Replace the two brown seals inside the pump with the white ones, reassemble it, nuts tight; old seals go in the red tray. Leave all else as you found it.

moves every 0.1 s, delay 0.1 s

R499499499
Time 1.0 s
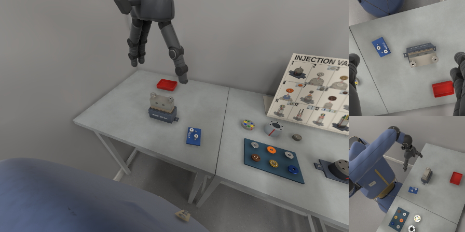C546 R486541340500600500422500562152t500408677i515590678m485590678e578442277 E539546

B499500504
B498500515
B496500530
B493499544
B491499556
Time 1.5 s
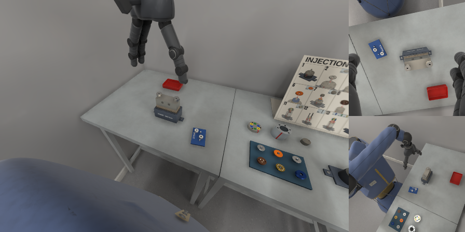C546 R486541340499600499422500562152t500408677i515590678m485590678e578442277 E539546

B490499565
B489499571
B488499574
B488499573
B489499568
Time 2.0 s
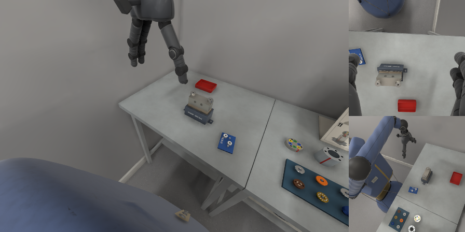C546 R486541340500600499422500562152t500408677i515590678m485590678e578442277 E539546

B491499560
B492499550
B494500537
B497500522
hold
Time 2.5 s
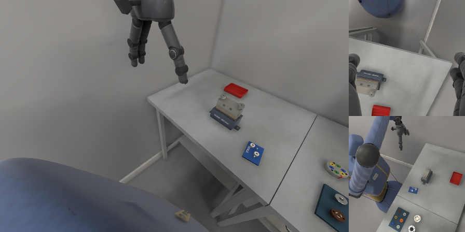C546 R486541340500600500422500562152t500408677i515590678m485590678e579442276 E539546

hold
hold
hold
hold
hold
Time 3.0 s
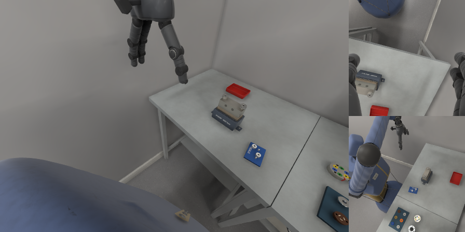C546 R486541340500600500422500562152t500408677i515590678m485590678e579442277 E539546

hold
E495499
E473496
E441491
E409486
E391483
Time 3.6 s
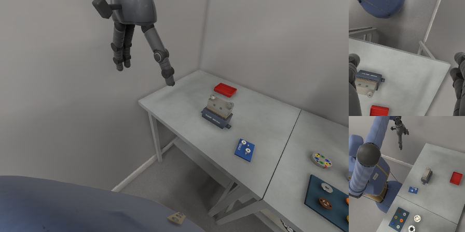C544 R465541335500600499411500546152t500408677i515590678m485590678e568442291 E528544

E392484
E414487
E447492
hold
hold
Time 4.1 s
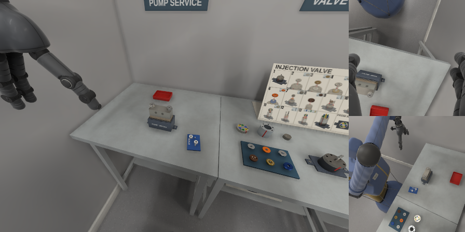C541 R425542312500600499400500506152t500408677i515590678m485590678e538444313 E504540

hold
hold
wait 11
R504498503t500506500i500494500m500494500
R510498508500501500500t500512500i500488500m500488500
R517501514500503500500
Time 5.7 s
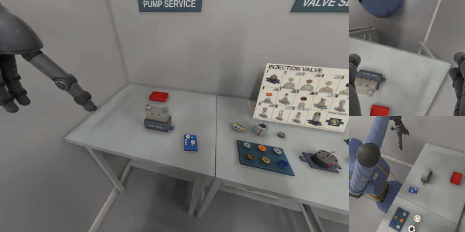C541 R426542313500600499400500505152t500411677i515587679m485587679e538444314 E503540

R523506519500504500500t500510499i500490499m500490499
R527509524501506500500t500507499i500489499m500489499
R528511525501507500500t500506500i500489500m500489500
R528511524500508500500t500506500i500488500m500488500e526507511
R528512524500510499500t500507500i500487500m500487500e526506508
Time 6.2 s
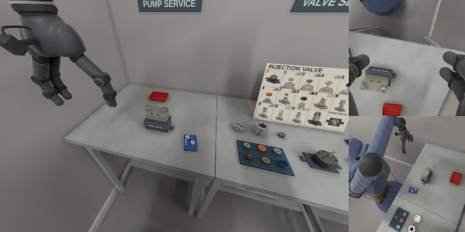C541 R440547326499600500401499517118t500426677i515567678m485567678e552447321 E503540

R528512525501511499500t500508500i500488500m500488500e525499499
R528512525501512500500t500508500i500488500m500488500e524498497
R528511524501514500500t500508500i500488500m500488500e524503502
R528513525500516500500t500509500i500488496m500488496e524510509
R528513526500516500500t500509500i500488491m500488491
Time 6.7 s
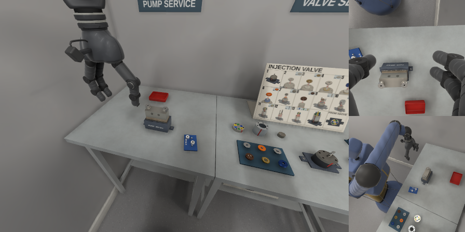C541 R456554340499600500409500540087t500438677i515549677m485549677e566449322 E503540

R528512525500515499500t500510500i500487484m500487484
R528512525501514499500t500510500i500488486m500488486
R527512524501513499500t500511496i500489491m500489491
R528512524500512500500t500512489i500490496m500490496e522511507
R528512525500511500500t500512485i500498499m500498499
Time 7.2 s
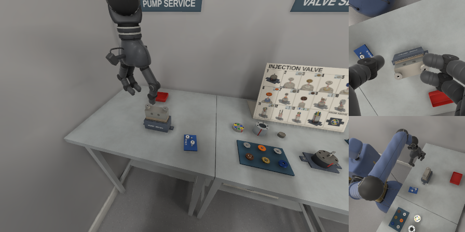C541 R471561353500600500422500562052t500455673i515530661m485530661e578456327 E503540

R528513525501509499500t500512486i500496500m500496500
R527514525501507499500t500510491
R525516523501506500500t500508496i500497500m500497500
R523518520501505500500t500506499
R517519514t500496503i500497499m500497499e511511507
